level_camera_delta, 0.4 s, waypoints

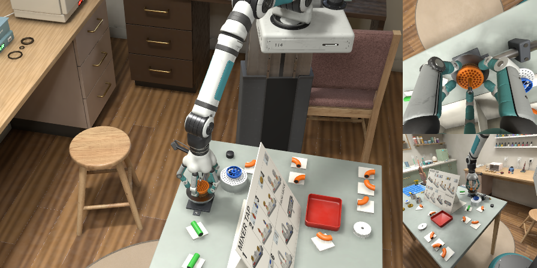R -10 1334 1327, 0 100 0, 100 0 0, 63, tips 0 -39 147, 38 -12 146, 24 32 147, -23 32 147, -37 -12 147. Base. Camera 1419, 0 65 76, 100 0 0

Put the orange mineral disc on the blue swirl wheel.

R501505500499499500475t500509499i494501500m495495500r505493499l506502500 B500500500
